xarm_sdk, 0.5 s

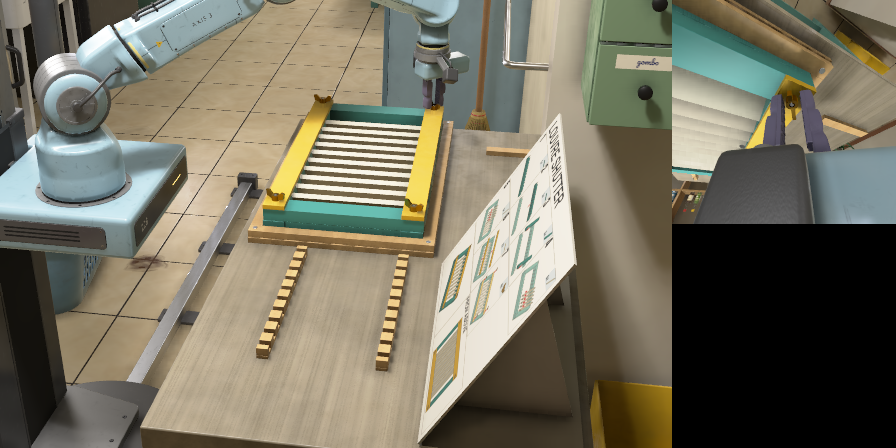R 642 352 76, 0 1 -100, 78 63 0, 17. Base. Camera 752 -1459 773, -14 87 -47, 99 16 0
arm.set_servo_cartesian([642.2, 352.1, 76.3, 179.9, -0.3, 128.9])
arm.set_gripper_position(197)
base.move(0.0, 0.0, 0.0)

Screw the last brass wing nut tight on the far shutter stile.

arm.set_servo_cartesian([647.0, 347.7, 75.4, 180.0, -0.3, 128.9])
arm.set_gripper_position(0)
base.move(0.0, 0.1, 0.0)
